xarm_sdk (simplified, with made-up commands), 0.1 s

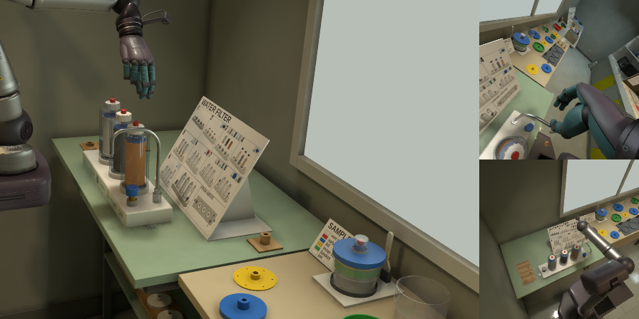R 364 -127 354, 0 0 -100, -1 -100 0, 26, tips 15 26 124, 24 67 125, 6 67 125, -10 40 66, -21 39 60. Base. Camera -117 -1527 744, 45 82 -35, 89 -45 8
arm.set_servo_cartesian([364.4, -127.0, 354.4, 180.0, 0.0, -0.5])
arm.set_gripper_position(229)
arm.move_thumb(14.7, 26.2, 124.1)
arm.move_index(23.7, 67.0, 125.2)
arm.move_middle(6.4, 67.3, 125.2)
arm.move_ring(-9.6, 39.7, 65.8)
arm.move_little(-21.1, 39.5, 59.7)
base.move(0.0, 0.0, 0.0)

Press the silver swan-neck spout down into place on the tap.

arm.set_servo_cartesian([364.9, -126.8, 354.3, 179.9, 0.1, -0.5])
arm.set_gripper_position(231)
arm.move_thumb(14.7, 26.4, 124.1)
arm.move_index(23.6, 67.1, 125.2)
arm.move_middle(6.3, 67.4, 125.2)
arm.move_ring(-9.6, 39.9, 65.3)
arm.move_little(-20.7, 39.5, 60.0)
base.move(-0.1, 0.0, 0.0)
